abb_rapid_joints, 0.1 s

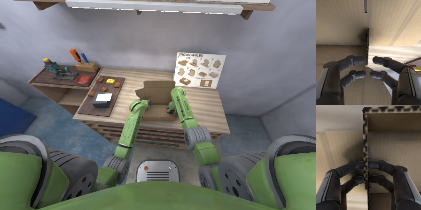R joints -8 -1 57 31 34 -105 -49, 524 -122 -2, 2 1 -100, -1 100 1, 0, tips 19 -9 128, 18 4 128, -18 7 129, -18 -8 129. L joints -14 -18 37 85 11 -75 -55, 566 121 80, 68 -1 -74, 1 100 -1, 13, tips 18 16 130, 18 -13 130, -18 -12 130, -18 12 130. Torso joints 737. Base. Head 0 57. Camera 78 12 776, 56 -1 -83, 0 -100 1
T_ROB_R: MoveAbsJ [-8.3,-0.9,56.8,30.9,33.7,-104.6,-49.4], vmax, fine, tool0;
T_ROB_R: g_MoveTo 0.0;
T_ROB_R: Set_thumb [18.7,-9.0,128.5];
T_ROB_R: Set_index [18.4,4.5,128.4];
T_ROB_R: Set_middle [-18.4,7.1,129.2];
T_ROB_R: Set_ring [-18.4,-7.7,128.9];
T_ROB_L: MoveAbsJ [-13.7,-18.1,36.9,85.4,11.3,-74.8,-55.0], vmax, fine, tool0;
T_ROB_L: g_MoveTo 13.0;
T_ROB_L: Set_thumb [17.7,15.8,130.3];
T_ROB_L: Set_index [18.4,-13.3,130.0];
T_ROB_L: Set_middle [-18.4,-12.1,129.6];
T_ROB_L: Set_ring [-18.4,12.1,129.7];
Set_torso [737.1];
Set_base [0.0,0.0,0.0];
Set_head [0.1,57.0];

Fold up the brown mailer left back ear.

T_ROB_R: MoveAbsJ [-8.2,0.1,54.8,30.0,33.2,-103.3,-50.0], vmax, fine, tool0;
T_ROB_R: Set_thumb [18.6,-2.8,125.5];
T_ROB_R: Set_index [18.4,-5.4,123.1];
T_ROB_R: Set_middle [-18.4,-6.5,123.1];
T_ROB_R: Set_ring [-18.4,6.0,122.7];
T_ROB_L: MoveAbsJ [-13.4,-18.1,39.2,86.3,13.4,-79.0,-54.5], vmax, fine, tool0;
T_ROB_L: g_MoveTo 42.5;
T_ROB_L: Set_thumb [18.7,30.4,130.0];
T_ROB_L: Set_index [18.4,-29.4,130.0];
T_ROB_L: Set_middle [-18.4,-29.3,130.1];
T_ROB_L: Set_ring [-18.4,29.2,130.2];
Set_head [0.1,56.9];
